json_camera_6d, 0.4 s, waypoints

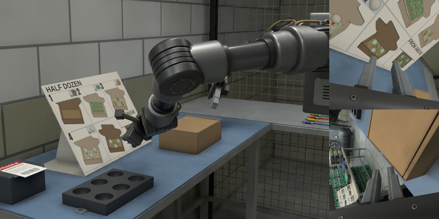R 195 -22 1671, -20 70 -69, -22 65 72, 13. L -119 75 1384, -45 21 87, 46 -77 43, 28. Base. Camera 1308, 0 -98 -20
{"right": {"position": [0.195, -0.022, 1.671], "rotation": [-0.954, -0.299, -0.024, -0.223, 0.653, 0.723], "gripper": 0.013}, "left": {"position": [-0.119, 0.075, 1.384], "rotation": [-0.761, -0.597, -0.253, 0.465, -0.775, 0.429], "gripper": 0.028}, "base": [0.000, 0.000, 0.000]}

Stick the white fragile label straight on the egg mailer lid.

{"right": {"position": [0.157, -0.029, 1.672], "rotation": [-0.805, -0.445, -0.393, -0.566, 0.373, 0.735], "gripper": 0.013}, "left": {"position": [-0.193, 0.109, 1.261], "rotation": [-0.879, -0.302, -0.370, 0.217, -0.943, 0.254], "gripper": 0.028}, "base": [0.000, 0.000, 0.000]}
